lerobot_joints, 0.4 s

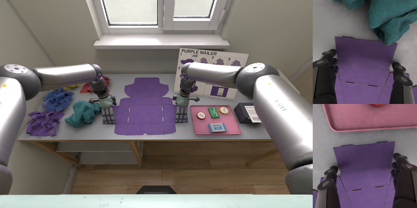R joints 83 13 -120 54 -60 20 -45, 616 -142 782, -10 9 -99, -100 -3 10, 126, tips 0 -76 145, 23 74 147, 0 74 147, -23 74 147. L joints 86 28 -123 60 -57 21 -51, 607 277 781, -9 -10 -99, 100 3 -9, 126, tips 0 77 144, 23 -74 147, 0 -74 147, -23 -74 147. Torso joints 761. Base. Head 0 52. Camera 132 1 1480, 61 0 -79, 0 -100 0
{"right_j1.pos": 83.5, "right_j2.pos": 12.9, "right_j3.pos": -120.0, "right_j4.pos": 54.3, "right_j5.pos": -60.1, "right_j6.pos": 19.7, "right_j7.pos": -44.8, "right_grip.pos": 100, "right_thumb_x.pos": 0.0, "right_thumb_y.pos": -76.2, "right_thumb_z.pos": 144.7, "right_index_x.pos": 23.0, "right_index_y.pos": 73.7, "right_index_z.pos": 146.7, "right_middle_x.pos": 0.0, "right_middle_y.pos": 73.7, "right_middle_z.pos": 146.7, "right_ring_x.pos": -23.0, "right_ring_y.pos": 73.7, "right_ring_z.pos": 146.7, "left_j1.pos": 85.5, "left_j2.pos": 27.8, "left_j3.pos": -123.4, "left_j4.pos": 60.1, "left_j5.pos": -57.0, "left_j6.pos": 20.6, "left_j7.pos": -50.9, "left_grip.pos": 100, "left_thumb_x.pos": 0.0, "left_thumb_y.pos": 76.9, "left_thumb_z.pos": 144.3, "left_index_x.pos": 23.0, "left_index_y.pos": -74.0, "left_index_z.pos": 146.6, "left_middle_x.pos": 0.0, "left_middle_y.pos": -74.0, "left_middle_z.pos": 146.6, "left_ring_x.pos": -23.0, "left_ring_y.pos": -74.0, "left_ring_z.pos": 146.6, "t1.pos": 761.2, "forward.pos": 0.0, "left.pos": 0.0, "turn_left.pos": 0.0, "pan.pos": -0.1, "tilt.pos": 52.0}

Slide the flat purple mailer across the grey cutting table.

{"right_j1.pos": 83.5, "right_j2.pos": 18.7, "right_j3.pos": -117.5, "right_j4.pos": 66.7, "right_j5.pos": -59.8, "right_j6.pos": 13.1, "right_j7.pos": -40.2, "right_grip.pos": 96, "right_thumb_x.pos": 0.0, "right_thumb_y.pos": -75.3, "right_thumb_z.pos": 145.1, "right_index_x.pos": 23.0, "right_index_y.pos": 73.6, "right_index_z.pos": 146.8, "right_middle_x.pos": 0.0, "right_middle_y.pos": 73.6, "right_middle_z.pos": 146.8, "right_ring_x.pos": -23.0, "right_ring_y.pos": 73.6, "right_ring_z.pos": 146.8, "left_j1.pos": 85.6, "left_j2.pos": 32.8, "left_j3.pos": -122.1, "left_j4.pos": 69.3, "left_j5.pos": -56.3, "left_j6.pos": 16.0, "left_j7.pos": -48.7, "left_grip.pos": 97, "left_thumb_x.pos": 0.0, "left_thumb_y.pos": 74.4, "left_thumb_z.pos": 145.2, "left_index_x.pos": 23.0, "left_index_y.pos": -74.0, "left_index_z.pos": 146.6, "left_middle_x.pos": 0.0, "left_middle_y.pos": -74.0, "left_middle_z.pos": 146.6, "left_ring_x.pos": -23.0, "left_ring_y.pos": -74.0, "left_ring_z.pos": 146.6, "t1.pos": 760.6, "forward.pos": 0.0, "left.pos": 0.0, "turn_left.pos": 0.0, "pan.pos": -0.2, "tilt.pos": 51.9}
